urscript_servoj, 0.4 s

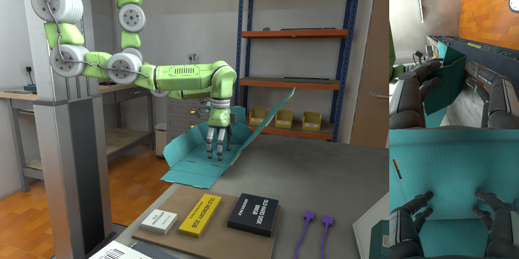R joints -19 8 62 22 37 -113 -34, 556 -29 867, 1 0 -100, 0 100 0, 78, tips 19 -47 146, 18 47 146, -18 45 146, -18 -53 146. L joints 29 -5 38 63 129 -153 -31, 461 173 925, 7 -90 -42, -3 42 -91, 50, tips 19 33 147, 18 -33 147, -18 -35 147, -18 33 147. Torso joints 740. Base. Camera 806 -889 1189, -36 90 -27, 93 37 1
servoj([-0.3362, 0.1466, 1.0866, 0.3891, 0.6461, -1.9668, -0.5868]) # right
rq_move(98) # right
set_thumb([0.019, -0.047, 0.146]) # right
set_index([0.018, 0.047, 0.146]) # right
set_middle([-0.018, 0.045, 0.146]) # right
set_ring([-0.018, -0.053, 0.146]) # right
servoj([0.5042, -0.0829, 0.6619, 1.0912, 2.2503, -2.6648, -0.5468]) # left
rq_move(153) # left
set_thumb([0.019, 0.033, 0.147]) # left
set_index([0.018, -0.033, 0.147]) # left
set_middle([-0.018, -0.035, 0.147]) # left
set_ring([-0.018, 0.033, 0.147]) # left
set_torso([0.740])
set_base([0.000, 0.000, 0.0000])

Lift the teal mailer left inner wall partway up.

servoj([-0.3348, 0.1529, 1.0600, 0.3819, 0.6382, -1.9533, -0.5981]) # right
rq_move(93) # right
set_thumb([0.019, -0.049, 0.147]) # right
set_index([0.018, 0.048, 0.147]) # right
set_middle([-0.018, 0.048, 0.147]) # right
set_ring([-0.018, -0.047, 0.147]) # right
servoj([0.3912, -0.1451, 0.6611, 1.2239, 2.1029, -2.5078, -0.5734]) # left
rq_move(154) # left
set_middle([-0.018, -0.034, 0.148]) # left
set_torso([0.739])
set_base([0.000, 0.000, -0.0002])
